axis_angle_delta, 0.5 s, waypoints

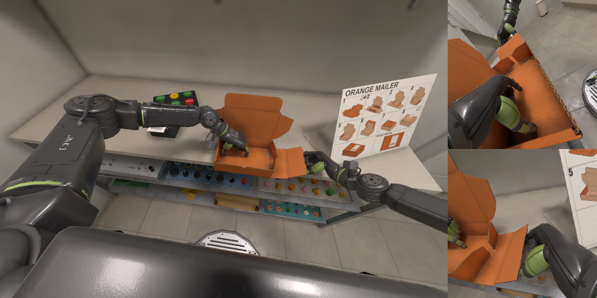R 442 -246 885, 13 74 -66, 99 -15 3, 29, tips 15 16 125, 15 77 126, 6 44 74, -10 41 67, -22 40 60. L 457 9 876, 0 -1 -100, -8 100 -1, 57, tips 15 4 124, 15 -92 126, 6 -44 73, -10 -41 65, -22 -39 59. Base. Head 8 54. Camera 91 8 1408, 59 8 -80, 14 -99 0

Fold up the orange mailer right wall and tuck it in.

right position: 1.6 4.1 -0.4; rotation: -0.44 0.24 0.86 8.4; gripper: 2.9; thumb: 0.1 0.1 0.0; index: 0.0 -0.1 0.0; middle: 0.0 0.0 0.0; ring: 0.0 -0.1 0.0; little: 0.0 -0.1 0.1
left position: -0.1 0.4 -1.6; rotation: 0.83 0.40 -0.38 0.7; gripper: 5.3; thumb: 0.0 -0.5 0.1; index: -0.1 -0.2 0.0; middle: 0.0 0.0 -0.1; ring: 0.0 0.0 -0.1; little: 0.0 0.0 0.0
base: 0.0 0.0 0.0
head: -0.2 -0.3
